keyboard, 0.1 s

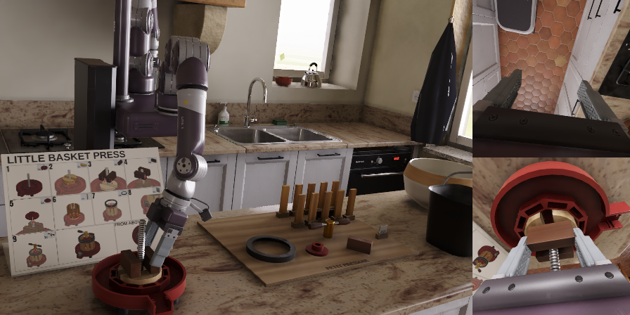R -151 524 1030, -34 92 -20, 52 0 -86, 71. L -357 271 2090, 0 100 0, -50 0 87, 94. Base. Camera 623, 2 26 97, 100 -10 0

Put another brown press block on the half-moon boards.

R> f1 x10
